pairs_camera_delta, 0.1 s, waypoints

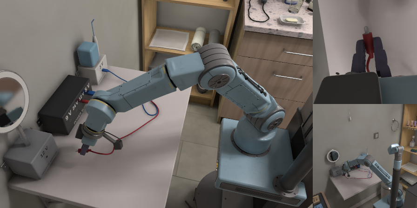R -237 152 824, -44 74 51, -7 -59 80, 13. Camera 770, 2 -71 -71

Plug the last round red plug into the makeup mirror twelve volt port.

position x=-58 y=+19 z=-13 rotation rx=-1.2 ry=+9.7 rz=+10.0 grip=-13
